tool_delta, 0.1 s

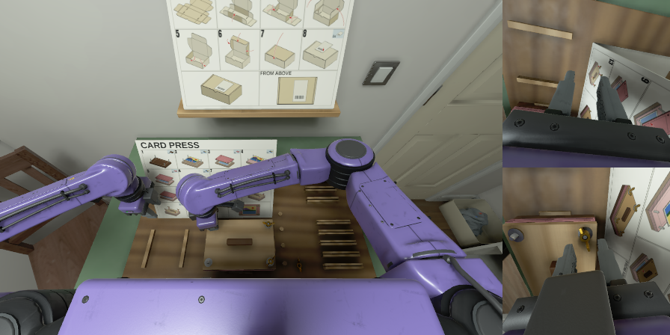R -120 597 183, 0 100 1, -18 0 98, 34. L -307 573 214, 0 100 0, 0 0 100, 34. Base. Head 0 57. Camera 704, 0 84 54, 100 0 0

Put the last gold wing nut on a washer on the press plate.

R440503488501499503500 L499500500 B500500500
